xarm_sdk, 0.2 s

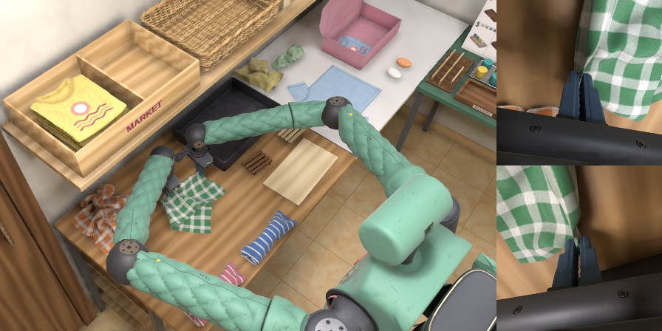R 885 -91 859, 0 0 -100, 100 -8 0, 5. L 899 64 859, 0 0 -100, -100 9 0, 3. Base. Camera -25 700 2474, 39 -46 -80, -73 -68 4
right.set_servo_cartesian([885.4, -90.7, 858.9, -179.8, 0.3, 85.4])
right.set_gripper_position(38)
left.set_servo_cartesian([898.9, 64.2, 859.0, -179.9, 0.3, -95.0])
left.set_gripper_position(25)
base.move(0.0, 0.0, 0.0)

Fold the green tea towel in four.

right.set_servo_cartesian([896.5, -88.9, 847.3, -180.0, 0.3, 85.4])
right.set_gripper_position(0)
left.set_servo_cartesian([909.8, 65.6, 847.0, -179.7, 0.3, -95.0])
left.set_gripper_position(44)
